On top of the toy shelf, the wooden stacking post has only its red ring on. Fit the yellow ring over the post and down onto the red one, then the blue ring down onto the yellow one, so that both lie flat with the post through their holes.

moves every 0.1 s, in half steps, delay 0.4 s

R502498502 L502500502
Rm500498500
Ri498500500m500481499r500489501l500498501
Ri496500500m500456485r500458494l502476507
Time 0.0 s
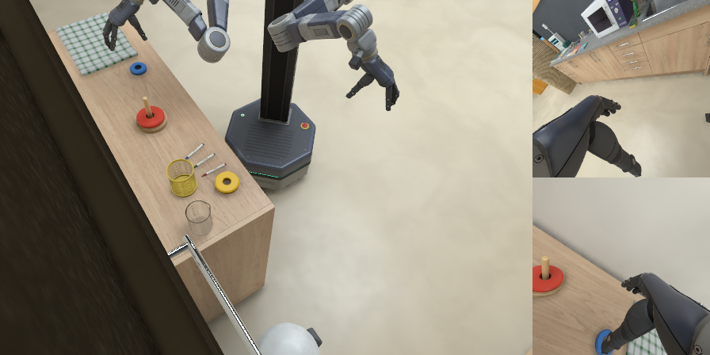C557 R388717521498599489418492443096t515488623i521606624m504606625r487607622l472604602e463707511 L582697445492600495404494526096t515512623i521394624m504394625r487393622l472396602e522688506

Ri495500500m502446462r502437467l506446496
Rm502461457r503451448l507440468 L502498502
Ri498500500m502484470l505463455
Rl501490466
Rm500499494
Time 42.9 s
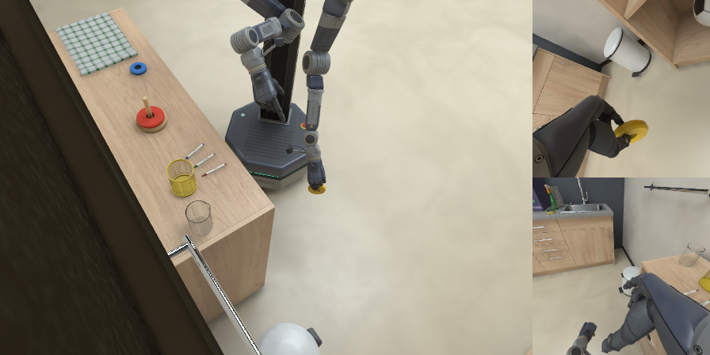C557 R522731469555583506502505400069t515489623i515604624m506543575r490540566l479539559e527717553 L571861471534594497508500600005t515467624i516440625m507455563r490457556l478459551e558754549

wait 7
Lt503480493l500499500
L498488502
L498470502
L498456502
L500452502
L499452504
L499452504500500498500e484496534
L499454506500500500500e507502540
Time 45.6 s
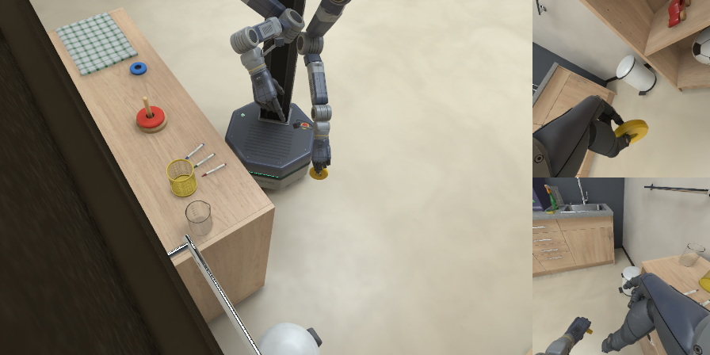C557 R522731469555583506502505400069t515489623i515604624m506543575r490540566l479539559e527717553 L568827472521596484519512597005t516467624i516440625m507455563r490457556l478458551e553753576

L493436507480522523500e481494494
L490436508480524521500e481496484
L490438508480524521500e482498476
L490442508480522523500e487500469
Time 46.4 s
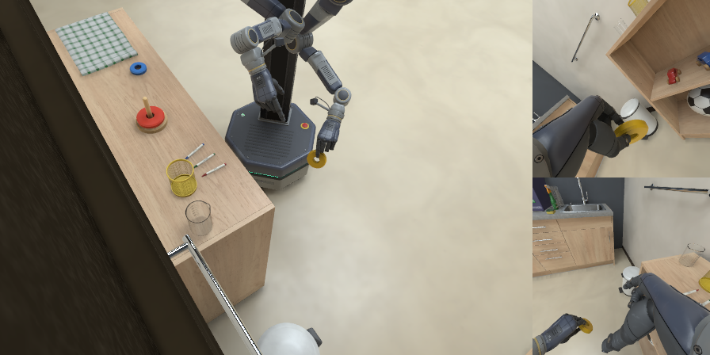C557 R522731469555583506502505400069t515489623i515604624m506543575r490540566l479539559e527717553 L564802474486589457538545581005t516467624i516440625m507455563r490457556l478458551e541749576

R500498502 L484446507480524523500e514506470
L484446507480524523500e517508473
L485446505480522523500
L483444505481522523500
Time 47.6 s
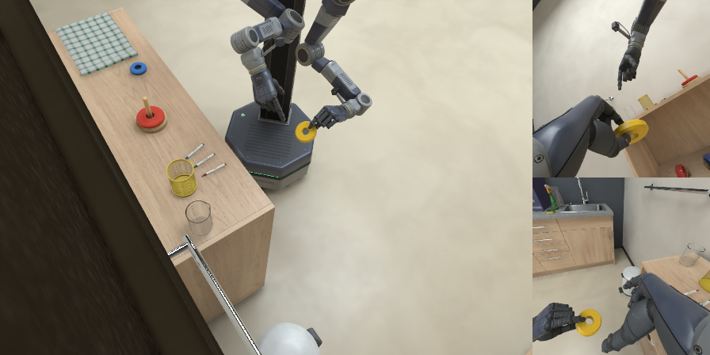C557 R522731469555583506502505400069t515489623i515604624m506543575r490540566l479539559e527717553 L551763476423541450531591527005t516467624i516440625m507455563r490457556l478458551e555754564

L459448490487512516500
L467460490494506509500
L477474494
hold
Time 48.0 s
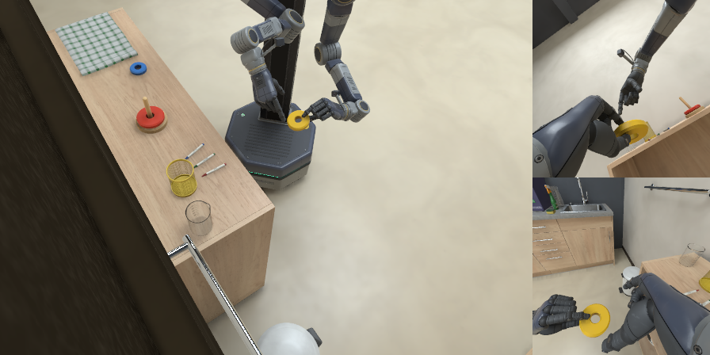C557 R522731469555583506502505400069t515489623i515604624m506543575r490540566l479539559e527717553 L542748474411522460520597509005t516467624i516440625m507455563r490457556l478458551e578755568

hold
hold
hold
hold
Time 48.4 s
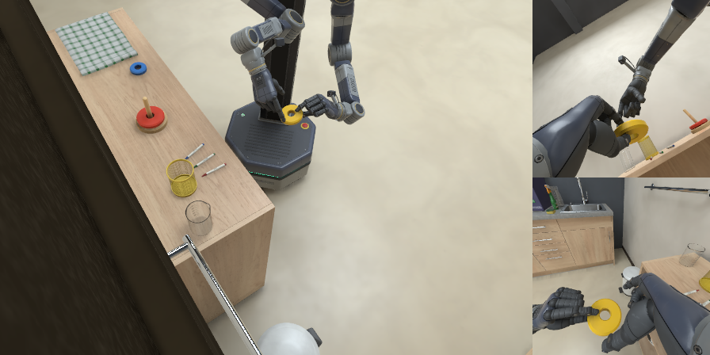C557 R522731469555583506502505400069t515489623i515604624m506543575r490540566l479539559e527717553 L537743473409518462517598506005t516467624i516440625m507455563r490457556l478458551e583755566

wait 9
Lt502481493i504519492
hold
hold
hold
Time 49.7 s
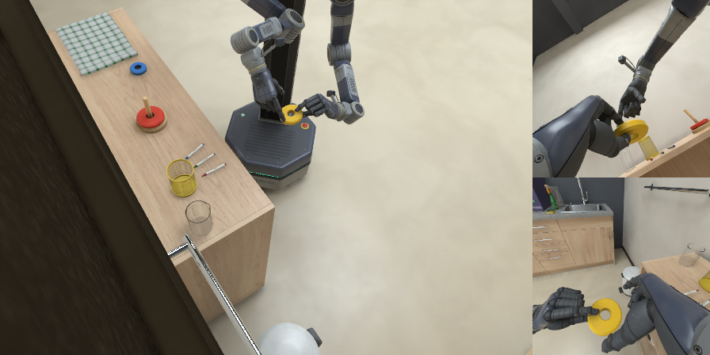C557 R522731469555583506502505400069t515489623i515604624m506543575r490540566l479539559e527717553 L537743473409518462517598506005t516467624i516440625m507455563r490457556l478458551e583755566

hold
hold
hold
hold
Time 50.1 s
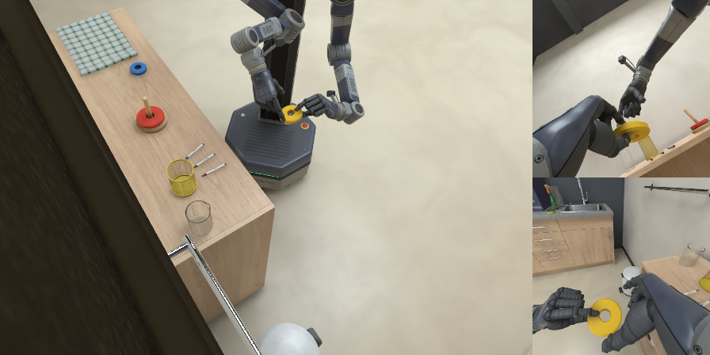C557 R522731469555583506502505400069t515489623i515604624m506543575r490540566l479539559e527717553 L537743473409518462517598506004t515467624i519440625m507455563r490457556l478458551e583755566

hold
hold
Lt504481493
hold
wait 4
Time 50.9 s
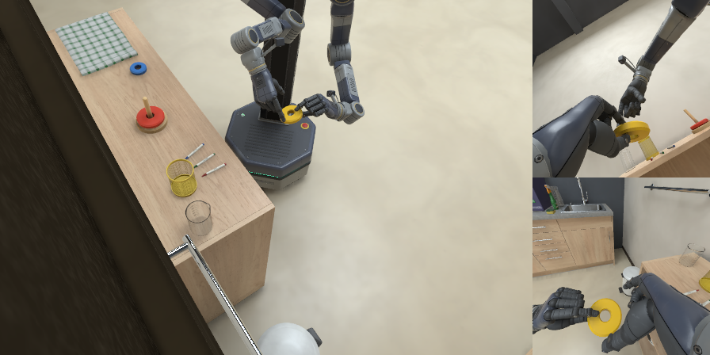C557 R522731469555583506502505400069t515489623i515604624m506543575r490540566l479539559e527717553 L537743473409518462517598506004t515467624i519440625m507455563r490457556l478458551e583755566

Lt505481493
hold
hold
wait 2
R508510503
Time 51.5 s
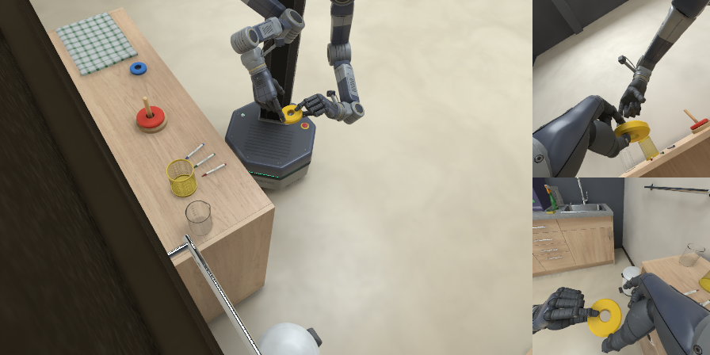C557 R522731469555583506502505400069t515489623i515604624m506543575r490540566l479539559e527717553 L537743473409518462517598506004t517467624i519440625m507455563r490457556l478458551e583755566

R517524505502500498500
R525534507
R527536507501500496500
R523534506
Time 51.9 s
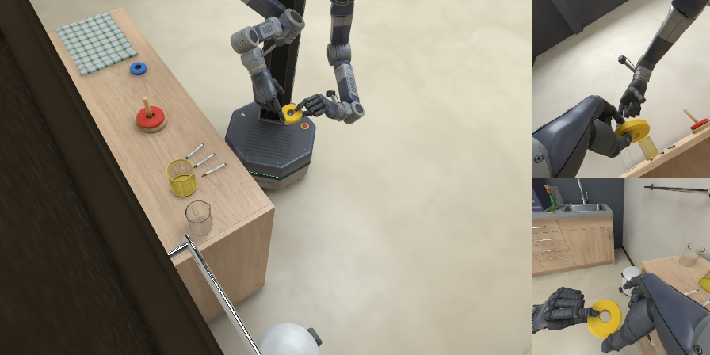C557 R522731469555583506502505400069t515489623i515604624m506543575r490540566l479539559e527717553 L537743473409518462517598506004t518467624i519440625m507455563r490457556l478458551e583755566

R515528505500500498500t500505501i500495501
R508520503
R502514502i500497501
hold
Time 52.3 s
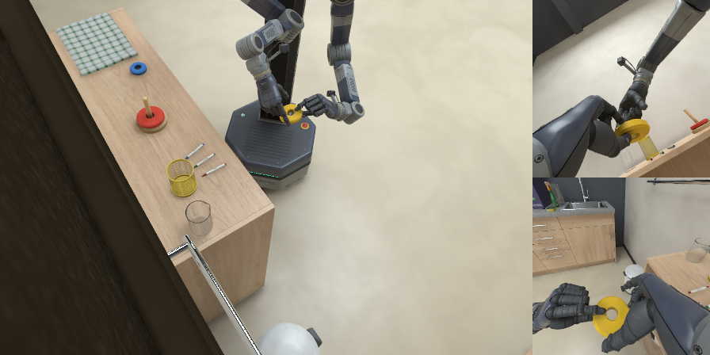C557 R527738470556582507503506400069t515489623i515604624m506543575r490540566l479539559e527720558 L537743473409518462517598506004t518467624i519440625m507455563r490457556l478458551e583755566

hold
R500498502
Rt500506500i500495500
hold
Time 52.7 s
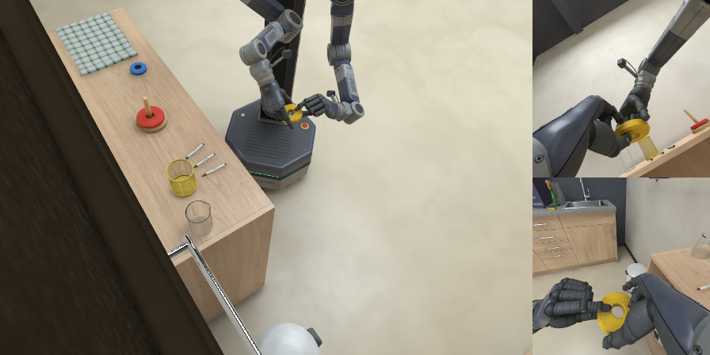C557 R529743470557582507503507400063t515494624i515599625m506543575r490540566l479539559e526722560 L537743473409518462517598506004t518467624i519440625m507455563r490457556l478458551e583755566

Rt501500500i500496500
Ri500496500
Ri500495500
hold
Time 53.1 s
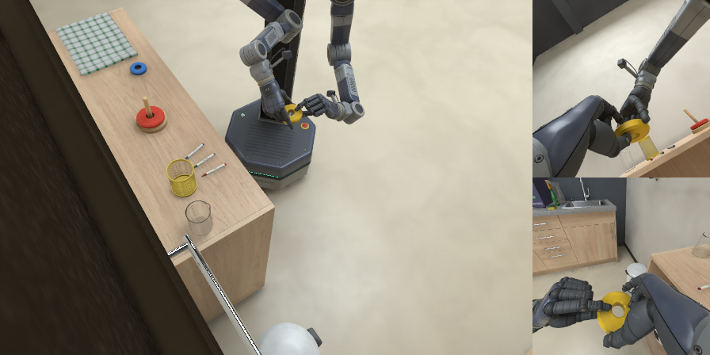C557 R530743470557582507503507400057t514498624i515595626m506543575r490540566l479539559e526722561 L537743473409518461517598506004t518467624i519440625m507455563r490457556l478458551e583755566

Ri500496500
Ri500496500
Ri500495500
Rt500506501i500497500
Rt500515502i501489500m500500497r500501498l500500499
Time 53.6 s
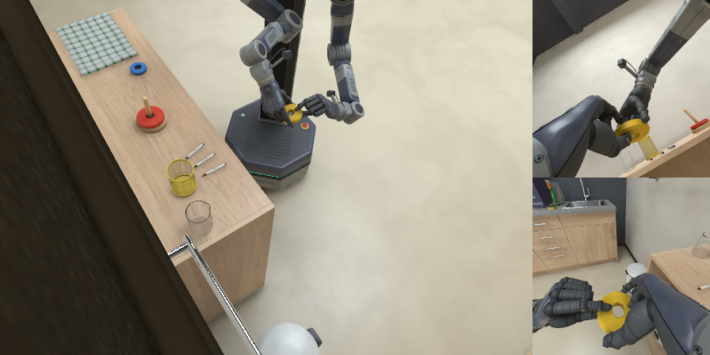C557 R530743470557582507503507400057t515495624i515590625m506543575r490540566l479539559e526722561 L537743473409518462517598506004t518467624i519440625m507455563r490457556l478458551e583755566

Rt500523501i501481499r500500497l500500497
Rt501524501i502478498m500500497r500500497
Rt501524500i502477498m500500497r500500497l501501497
Rm500500497r500500497
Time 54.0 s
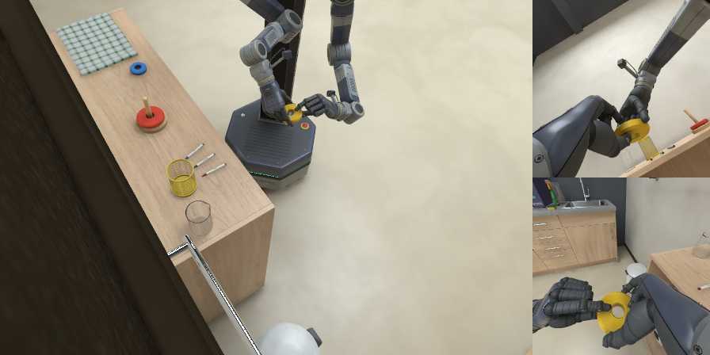C557 R530743470557582507503507400054t515496624i515587625m506543574r490540566l479539559e526722561 L537743473409518462517598506005t518467624i519440625m507455563r490457556l478458551e583755566

Ri501477498m500500497r500500497l501501498
Rm500500497r500500497l500500498
Lt502490497i500510496
Rm500500497r499501498l500500498 Lt501500500i500501500
Lt500502500i500499500
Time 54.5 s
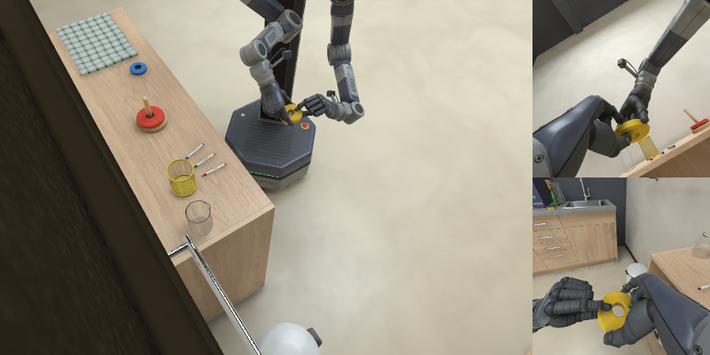C557 R530743470557582507503507400051t515499624i516587626m506543568r491540560l479540554e526722561 L537743473409518462517598506004t518467624i519440625m507455563r490457556l478458551e583755566

Rm500500497r500501498l500501498 Lt500502500i500498500
Lt500503500i500497500
Lt500507500i500492500m500501503r500501502l500501501
Rm500502499r499502499l500501500 Lt499511500i499488500m500501507r500500504l501502505
Lt498509500i498490500m500502507r500501504l500501503
Li498495500m500500506r500503504l501501505
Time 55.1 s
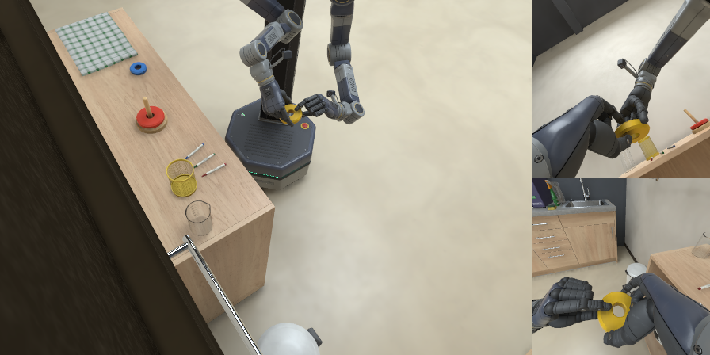C557 R530743470557582507503507400051t516499624i516587625m506544564r490541557l479540552e526722561 L537743473409518462517598506008t518470624i518438625m507455563r490457556l478458551e583755566

Li498498500m500500504r500502504l501501504
R492498501 L503498505t499501500m500500503r500501505
R480496496 L511496508
R463490493500502500500e497490475 L522494512l500500501
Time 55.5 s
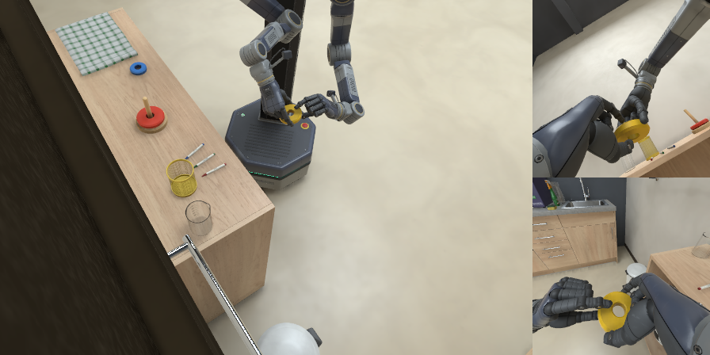C557 R530743470557582507503507400052t515499624i515587625m506545563r490543556l478542551e526722561 L537743473409518462517598506024t516480624i517426625m507457570r490458560l478459555e583755566

R443484491502504500500e494486464 L535492519
R422476494502510502500e489490461 L543490522
R407470497499518504500e489492463 L541490522
R400468502499524504500 L533490518
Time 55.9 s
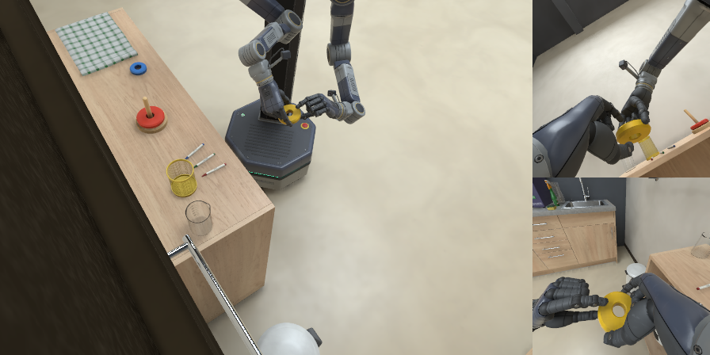C557 R528743469557582507502507400052t515499624i515587625m506545562r490543556l478542551e526722559 L538743473409518461517598506026t515481624i515425625m507457574r490460565l479461559e582755566

R399468506501528504500 L524494515
R399468508503530505500 L515496509
R399470508501532506500e486488465
R399472510501534506500e486486467
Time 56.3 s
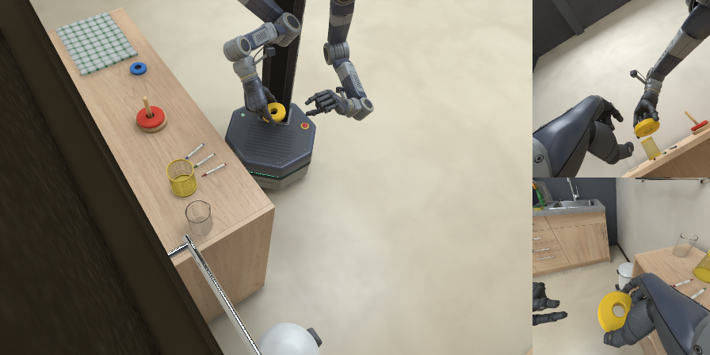C557 R509738467556583501492507401052t515499624i515587625m506545562r490543556l478542551e523720550 L548741477410518461517598506026t515482624i515425625m507457574r490460566l478461559e580755568

R401474510501536506500e484488466
R400476512501536506500e480490466
R402480512503534507500e476492465
R402482510503534507500e474492465
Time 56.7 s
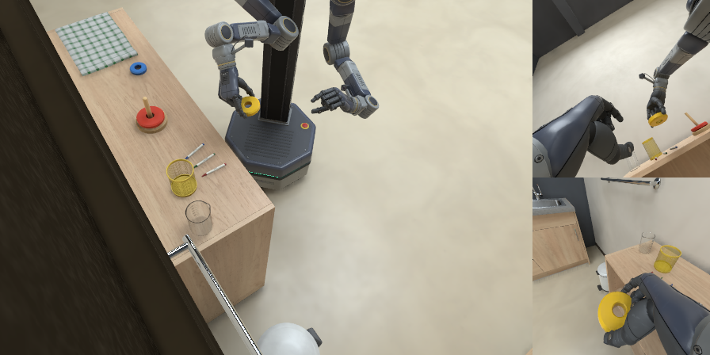C557 R487731468551585490469507405052t515499624i515587625m506545563r490543556l478542551e520718543 L551740478409518462517598506026t515482624i515425625m507457574r490460566l478461559e580755568

R402484510501536506500e474492467
R401486510501536506500e472494466
R399488510501536508500e466494465
R397492509501534508500e462494464
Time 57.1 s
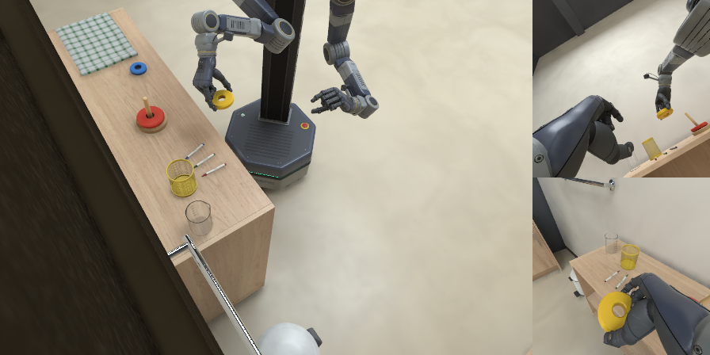C557 R466727470543588479445507417052t515499624i515587625m506545562r490543556l478542551e515715535 L551740478409518461517598506026t515482624i515425625m507457574r490460566l478461559e580755568

R399494510501532506500e458494466
R399496508501532504500e454492465
R397500507501530506500e451492467
R401502506501524506500
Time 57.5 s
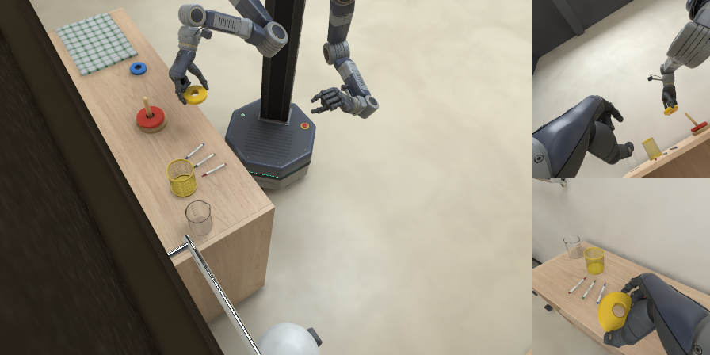C557 R446724471533589470426505433052t515499624i515587625m506545563r490543556l478542551e510714529 L551740478409518462517598506026t515482624i515425625m507457574r490460566l478461559e580755568

R411504506501520504500
R430504505500514502500
R451504503
R471502503
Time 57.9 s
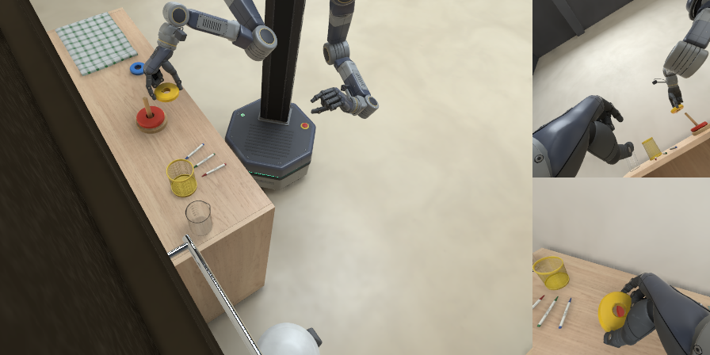C557 R423724472522591465413502452052t515499624i515587625m506545563r490543556l478542551e500713522 L551740478409518462517598506026t515482624i515425625m507457574r490460566l478461559e580755568

hold
hold
hold
hold
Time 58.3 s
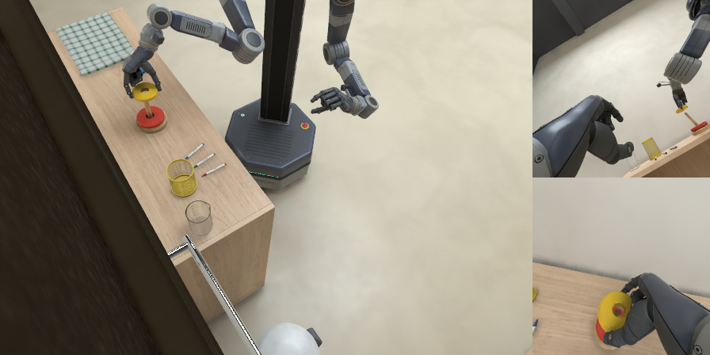C557 R407725472517591463408501461052t515499624i515587625m506545563r490543556l478542551e489712516 L550740478409518462517598506026t515482624i515425625m507457574r490460566l478461559e580755569

R502502500
R504508499
R504514499
R500518502
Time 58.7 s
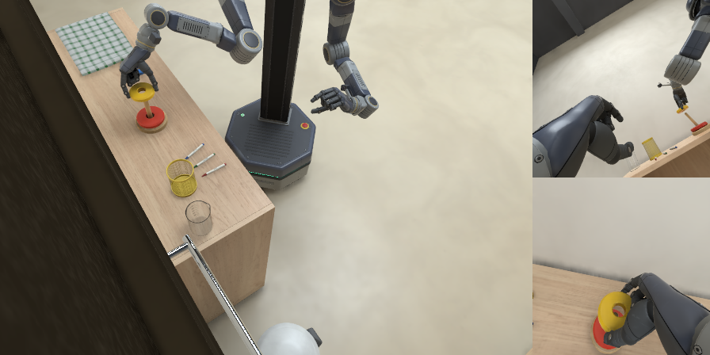C557 R406725472516591463408500461052t515499624i515587625m506545563r490543556l478542551e489712516 L551740478409518462517598506026t515482624i515425625m507457574r490460566l478461559e580755569

R500524502
R500530502
R500538502e508518514
R500546502e509520516
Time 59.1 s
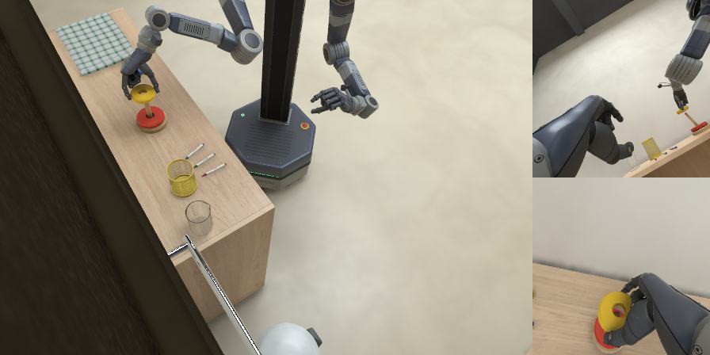C557 R407727472516591463408500461052t515499624i515587625m506545563r490543556l478542551e490714517 L550740478409518462517598506026t515482624i515425625m507457574r490460566l478461559e580755569

R499550504e507524518
R499548504
R500548502
R500548502
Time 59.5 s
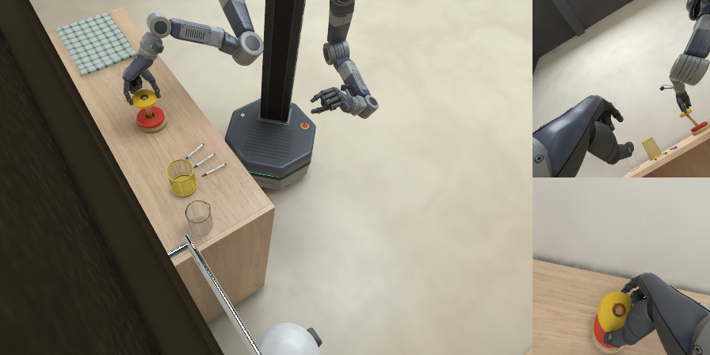C557 R407734472516591463408501461052t515499624i515587625m506545563r490543556l478542551e491716519 L550740478409518462517598506026t515482624i515425625m507457574r490460566l478461559e580755569

R500536502
R500520502
R502510502
R502504502t501517501i501483499
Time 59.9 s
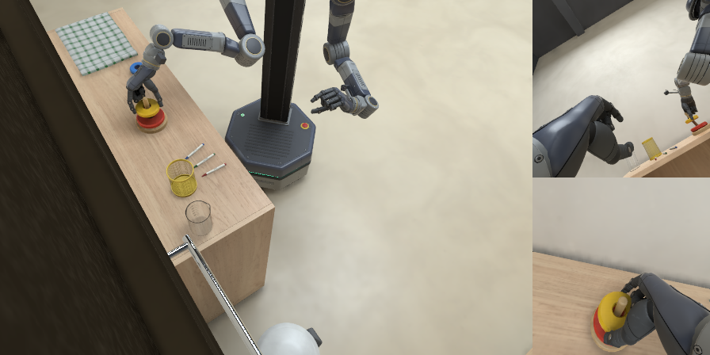C557 R407745472516591463408500461052t515499624i515587625m506545563r490543556l478542551e492722523 L550740478409518462517598506026t515482624i515425625m507457574r490460566l478461559e580755568

Rt500506501i500494500
Rt500499500i500501500
Rt500498500i500502500
Rt499497500i500503500
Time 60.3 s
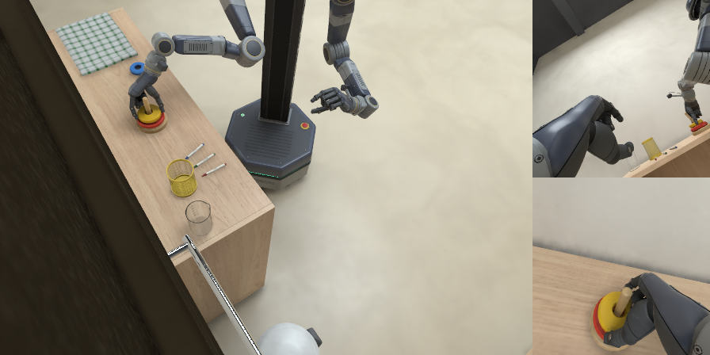C557 R407750472516591463408500461052t515499624i515587625m506545563r490543556l478542551e492725526 L550740478409518462517598506026t515482624i515425625m507457574r490460566l478461559e580755568

Rt500496500i500503500
Rt500492499i500509501m500499505r500500503l501498502
Rt500496499i500509500m500498507r500499504l500499503
Rt499500500i500507499m500498507r500498507l501498506
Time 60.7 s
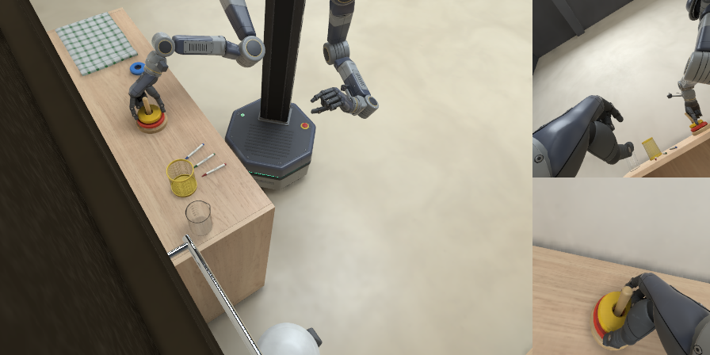C557 R407751472516591463408500461057t516496624i515590625m506545563r490543556l478542551e492725526 L550740478409518462517598506026t515482624i515425625m507457574r490460566l478461559e580755568

Rt500502501m500500506r500499504l500499504
Rm500500505r500501503l500500503
Rr500500502l500500502
Rr500500502
hold
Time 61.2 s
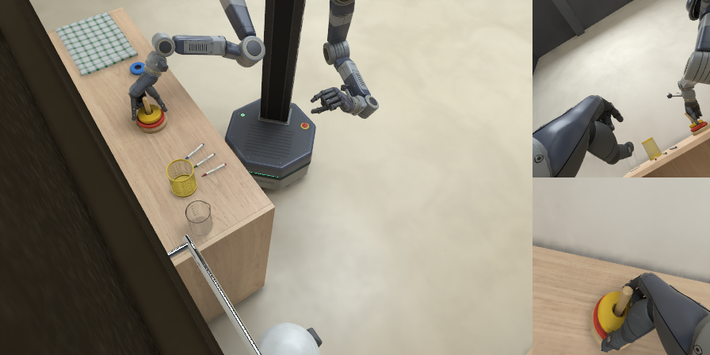C557 R407751472516591463408500461066t515491624i515599626m506543570r490541562l479540556e492725526 L550740478409518462517598506026t515482624i515425625m507457574r490460566l478461559e580755568

Rr500499501l501500501
R500496502
R497486508r500499501
R492472519
R486456542500502500500
R480450565500506500500t500505500i500497500e489484484
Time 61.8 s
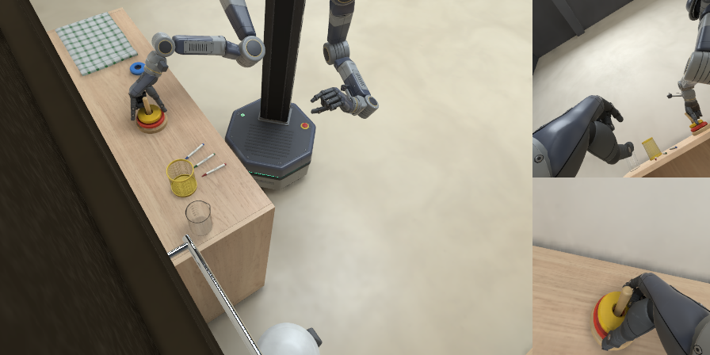C557 R407751472516591463408500461066t515492624i515601625m506543574r490541565l479539559e492725526 L550740478409518462517598506026t515482624i515425625m507457574r490460566l478461559e580755568

R476460583500514500500i500496500e492488488
R474472595502522500500t500505500i500497500e495498495
R475484601502530500500i500501499e498504502
R475490601502534500500i500503498e500504502
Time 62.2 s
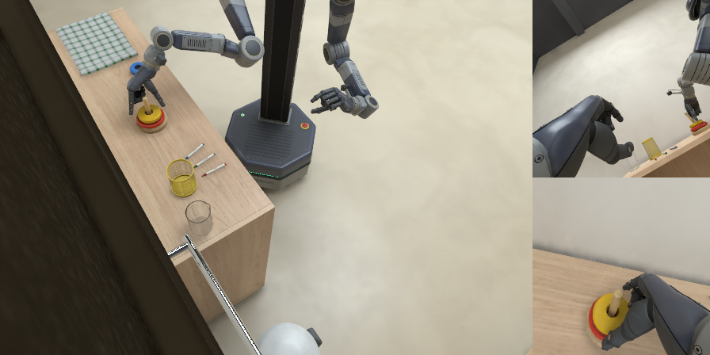C557 R404744478516591463408500462065t515492624i515601625m506543574r490540566l479539559e491723523 L550740478409518462517598506026t515482624i515425625m507457574r490460566l478461559e580755568

R475494599502536500500i500504498e498504502
R476498597502536500500t500503500i500506498e494504501
R474502595502536500500t500510501i500499500m500500498r500500498l500500499e490504500
R474506597502536498500t500499500i500504498m500501500r500500501l500499500
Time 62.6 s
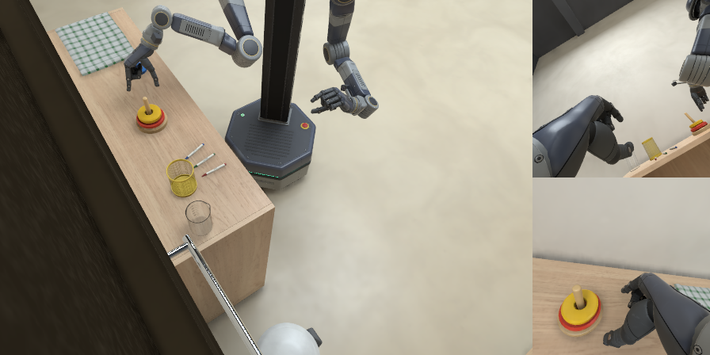C557 R399738498508592461402500480055t515498624i515593627m506543574r490540566l479539559e490723523 L550740478409518462517598506026t515482624i515425625m507457574r490460566l478461559e580755568

R474510599502534500500i500505498m500500501r500500501
R472514596502532500500i500507498l500500501
R474518585502526500500i500505498
R477524569502520500500i500505498
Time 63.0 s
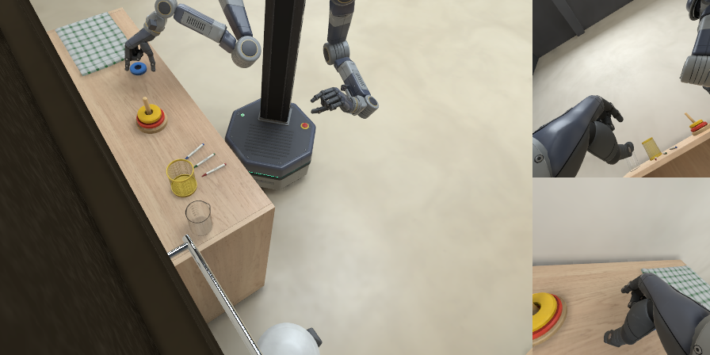C557 R394738516499592461400500503051t515502625i515592627m506543574r490540565l479539559e489724523 L550740478409518462517598506026t515482624i515425625m507457574r490460566l478461559e580755569

R484526542i500506498
R490524519500504500500t500508501i500501500m500500499r500500499l501500499
R495514505t500517501i500492501m500500497r500500497l501500497
Rt500523500i500484501
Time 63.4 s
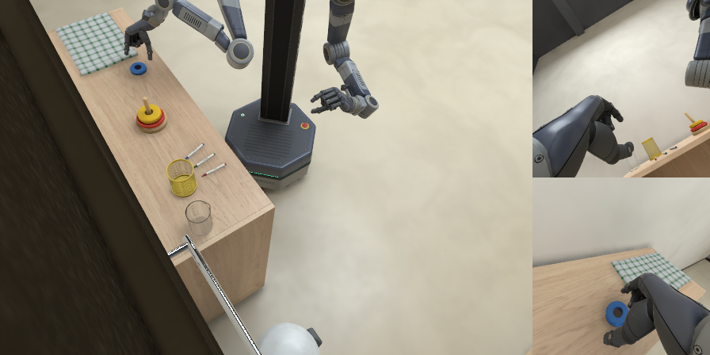C557 R388741536490593463404500526055t515498625i515593627m506543575r490540566l478539560e483726523 L550740478409518462517598506026t515482624i515425625m507457574r490460566l478461559e580755569

Ri500485501m500500497r500500497l501500497
Rt500485499i500512497m500500502r500500502l500500502
Rt500478499i500517497r500500502l500500502
hold
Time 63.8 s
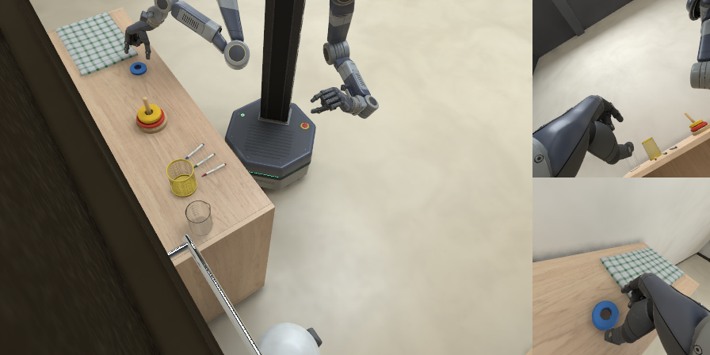C557 R385746542488593464405500531041t515510626i515588628m506543573r490540564l479539558e481729525 L550740478409518462517598506026t515482624i515425625m507457574r490460566l478461559e580755568

R502500500r500500501l500500501
hold
hold
hold
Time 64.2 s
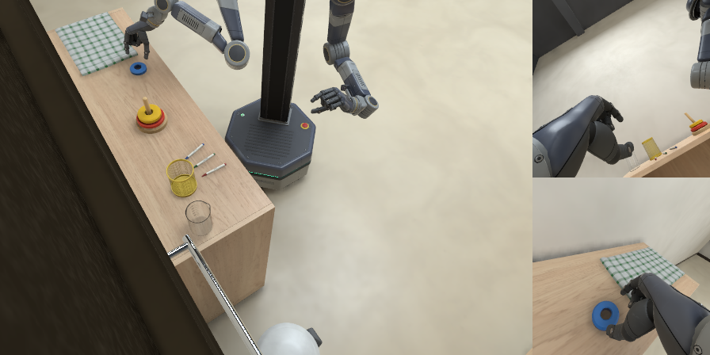C557 R385746542488593464405500531048t515505625i515592626m506543573r490540565l479539558e481729525 L550740478409518462517598506026t515482624i515425625m507457574r490460566l478461559e580755569

R499512496
R496526489e515500505
R495538485
R493542482
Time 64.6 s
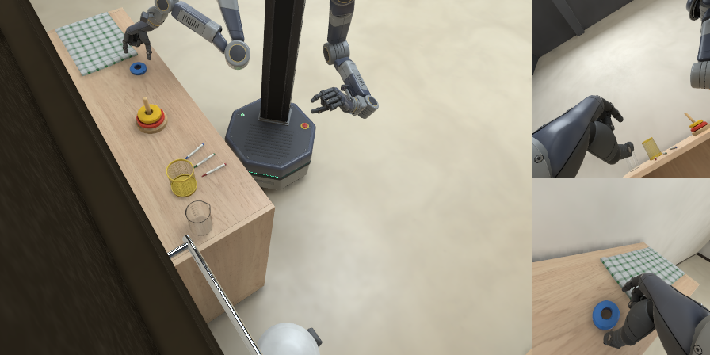C557 R385746542488593464405500531057t515498624i515596625m506543574r490540566l479539559e482729525 L550740478409518462517598506026t515482624i515425625m507457574r490460566l478461559e580755568

R494538487
R498530491t500505500i500496500
R498522498t500505501i500496501
R500512500t500513501i500489501m500500498r500501498l500500498
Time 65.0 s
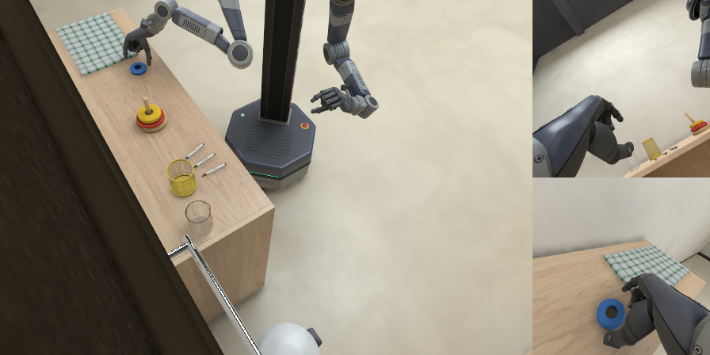C557 R384753538488593464405500531057t515498624i515596625m506543574r490540566l479539559e485730527 L550740478409518462517598506026t515482624i515425625m507457574r490460566l478461559e580755569

R500506502t500503500i500498500m500500501r500501500l501500500
Rt500509500i500492500m500500499r500500499l500500499
Rt500495499i500504499m500500501r500500501l500500501
Rt499501499i499500499
